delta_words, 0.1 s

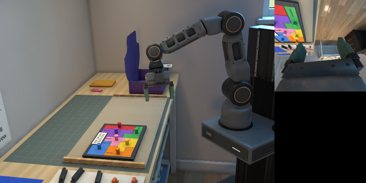R 67 463 1162, 5 91 -42, 99 0 13, 94. Base. Camera 1451, -2 35 94, 100 6 0

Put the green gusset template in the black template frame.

done
